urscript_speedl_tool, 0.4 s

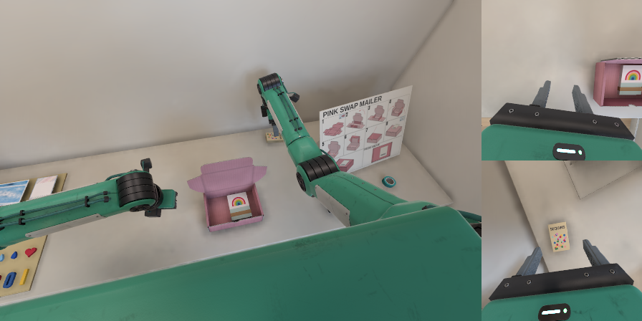R 149 653 640, 21 98 -1, 7 -2 -100, 85. L -239 615 254, -4 97 24, 100 4 4, 45. Base. Head -12 55. Camera 1546, 0 82 57, 100 0 0

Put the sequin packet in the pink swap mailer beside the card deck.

speedl(in_tool([-0.001, -0.008, 0.017, 0.01, 0.00, 0.03]), a=5) # right
rq_move(58) # right
speedl(in_tool([-0.001, 0.000, -0.001, 0.00, 0.00, 0.00]), a=5) # left
rq_move(150) # left
set_base([0.000, 0.000, 0.000])
set_head([0.00, 0.00])
